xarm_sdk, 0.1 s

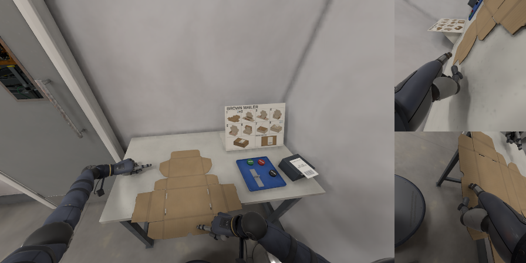R 263 -130 778, -9 -13 -99, 53 83 -15, 0, tips 31 83 87, 27 144 96, 6 40 64, -10 38 58, -21 38 55. L 630 273 786, 40 -32 -86, -11 91 -40, 0, tips 31 -83 87, 27 -144 97, 6 -40 64, -9 -38 59, -21 -38 54. Base. Camera 135 -12 1461, 76 -11 -64, -14 -99 0
right.set_servo_cartesian([263.3, -130.0, 777.8, -171.2, -0.2, 147.4])
right.set_gripper_position(0)
right.move_thumb(31.4, 83.3, 86.9)
right.move_index(27.1, 143.6, 96.4)
right.move_middle(5.5, 40.2, 64.1)
right.move_ring(-10.3, 38.1, 58.4)
right.move_little(-21.2, 37.7, 54.5)
left.set_servo_cartesian([630.2, 272.9, 785.6, -155.1, 19.5, -164.6])
left.set_gripper_position(0)
left.move_thumb(31.5, -83.3, 87.1)
left.move_index(26.6, -143.8, 96.8)
left.move_middle(5.5, -39.9, 63.7)
left.move_ring(-9.4, -37.8, 58.9)
left.move_little(-20.8, -37.7, 54.4)
base.move(0.0, 0.0, 0.0)

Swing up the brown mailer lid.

right.set_servo_cartesian([263.4, -130.0, 765.7, -171.2, -0.2, 147.3])
right.move_index(26.1, 143.6, 97.4)
right.move_middle(5.5, 40.3, 64.1)
right.move_ring(-10.4, 38.0, 58.6)
right.move_little(-20.6, 37.9, 54.3)
left.set_servo_cartesian([630.1, 270.8, 781.5, -154.4, 19.7, -164.3])
left.move_thumb(31.7, -83.3, 87.4)
left.move_index(26.7, -143.7, 96.9)
left.move_middle(5.5, -39.7, 64.5)
left.move_ring(-9.5, -37.7, 58.9)
left.move_little(-20.3, -38.2, 54.8)
